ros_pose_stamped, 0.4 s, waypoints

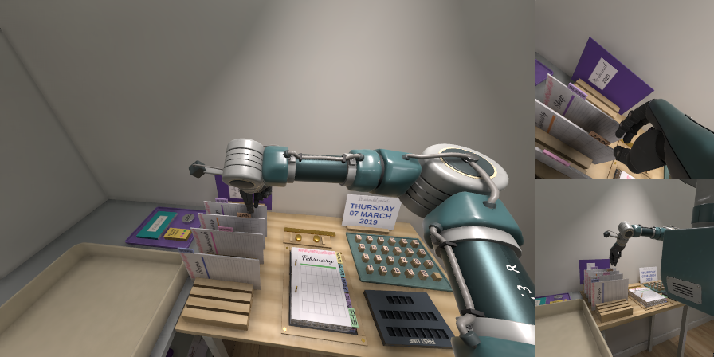R 525 43 234, 1 0 -100, 99 -11 1, 10, tips 15 35 124, 23 59 125, 6 59 125, -10 40 66, -22 39 59. Base. Camera 143 -2 580, 84 0 -55, 0 -100 0
pose: {position: {x: 0.5251, y: 0.0433, z: 0.2342}, orientation: {x: 0.744, y: 0.668, z: 0.003, w: 0.002}}
gripper: {position: 0.0096}
thumb: {thumb_x: 0.0150, thumb_y: 0.0346, thumb_z: 0.1245}
index: {index_x: 0.0235, index_y: 0.0594, index_z: 0.1252}
middle: {middle_x: 0.0061, middle_y: 0.0591, middle_z: 0.1253}
ring: {ring_x: -0.0097, ring_y: 0.0400, ring_z: 0.0658}
little: {little_x: -0.0215, little_y: 0.0394, little_z: 0.0595}
base: {forward: 0.0000, left: 0.0000, turn_left: 0.000}

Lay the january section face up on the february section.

pose: {position: {x: 0.5277, y: 0.0694, z: 0.2086}, orientation: {x: 0.745, y: 0.668, z: 0.004, w: 0.001}}
thumb: {thumb_x: 0.0151, thumb_y: 0.0344, thumb_z: 0.1245}
index: {index_x: 0.0240, index_y: 0.0594, index_z: 0.1259}
middle: {middle_x: 0.0061, middle_y: 0.0597, middle_z: 0.1260}
ring: {ring_x: -0.0097, ring_y: 0.0401, ring_z: 0.0657}
little: {little_x: -0.0214, little_y: 0.0394, little_z: 0.0596}
base: {forward: 0.0004, left: 0.0005, turn_left: 0.000}
